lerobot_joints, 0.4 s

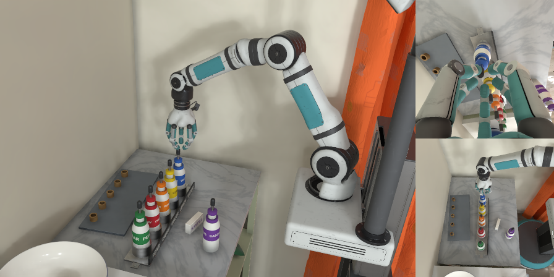R joints 17 28 93 1 58 -128, 606 -167 229, 1 1 -100, -34 94 0, 28, tips 0 -22 146, 22 -7 146, 13 18 147, -13 18 147, -20 -6 146. Torso joints 757. Base. Camera 138 1166 995, 23 -85 -46, -96 -28 4
{"j1.pos": 17.4, "j2.pos": 27.9, "j3.pos": 93.3, "j4.pos": 0.8, "j5.pos": 58.2, "j6.pos": -127.8, "grip.pos": 18, "thumb_x.pos": 0.0, "thumb_y.pos": -22.3, "thumb_z.pos": 146.4, "index_x.pos": 21.6, "index_y.pos": -7.2, "index_z.pos": 146.2, "middle_x.pos": 12.9, "middle_y.pos": 17.8, "middle_z.pos": 146.5, "ring_x.pos": -13.1, "ring_y.pos": 17.6, "ring_z.pos": 146.5, "little_x.pos": -20.1, "little_y.pos": -6.1, "little_z.pos": 146.1, "t1.pos": 756.5, "forward.pos": 0.0, "left.pos": 0.0, "turn_left.pos": 0.0}

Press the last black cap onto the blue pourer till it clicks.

{"j1.pos": 21.9, "j2.pos": 17.8, "j3.pos": 101.3, "j4.pos": 0.2, "j5.pos": 60.7, "j6.pos": -131.9, "grip.pos": 37, "thumb_x.pos": 0.0, "thumb_y.pos": -38.1, "thumb_z.pos": 146.2, "index_x.pos": 36.7, "index_y.pos": -12.1, "index_z.pos": 146.4, "middle_x.pos": 22.6, "middle_y.pos": 30.6, "middle_z.pos": 146.3, "ring_x.pos": -22.8, "ring_y.pos": 30.9, "ring_z.pos": 146.3, "little_x.pos": -36.4, "little_y.pos": -11.4, "little_z.pos": 145.9, "t1.pos": 756.6, "forward.pos": 0.0, "left.pos": 0.1, "turn_left.pos": 0.0}
